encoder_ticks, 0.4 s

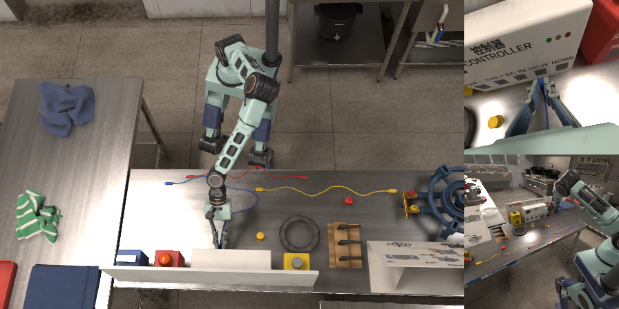R joints -44 58 -44 96 117 29 86, 724 176 65, 65 20 -73, 30 -95 0, 11. Torso joints 342. Base. Camera 1092 478 1758, -39 -20 -90, -32 94 -7
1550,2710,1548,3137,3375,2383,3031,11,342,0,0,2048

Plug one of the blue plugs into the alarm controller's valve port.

1554,2710,1554,3127,3358,2372,3050,0,342,0,0,2048
